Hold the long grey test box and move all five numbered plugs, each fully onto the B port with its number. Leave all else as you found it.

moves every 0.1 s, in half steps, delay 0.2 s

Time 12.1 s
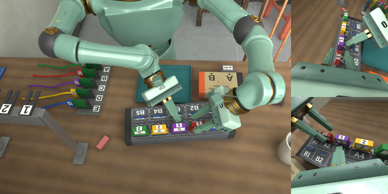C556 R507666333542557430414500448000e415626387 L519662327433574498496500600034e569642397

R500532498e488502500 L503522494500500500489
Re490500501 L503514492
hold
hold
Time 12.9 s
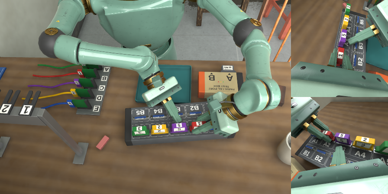C556 R506666333544555429415500448000e415627387 L519667327433574498496500600014e569644397

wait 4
L503506492
L503508490
hold
R503532494
hold
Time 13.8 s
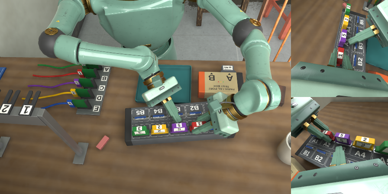C556 R506666333544555429415500448000e415627387 L519667327433574498496500600014e569644397

R503534494
R501538494 L503506492
R501542494 L505504495
R501544496 L505496495
L505484495
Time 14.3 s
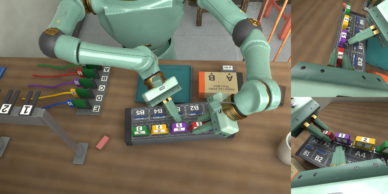C556 R506666333544554428415500448000e415627387 L519667327433574498496500600014e569644397

L503464494
R501544496 L503448494
L505456495
hold
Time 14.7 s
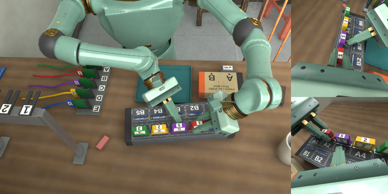C556 R507666333544554428415500448000e415627386 L519660328433574497496500600014e569640396

hold
hold
hold
hold
L501508490
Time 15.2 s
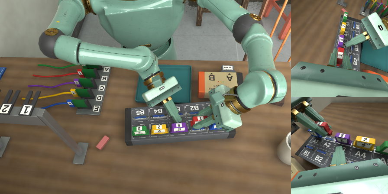C556 R507666333544554428415500448000e415627387 L519659328433574498496500600014e568639396

hold
L501508490
hold
hold
R501532496 L512488500
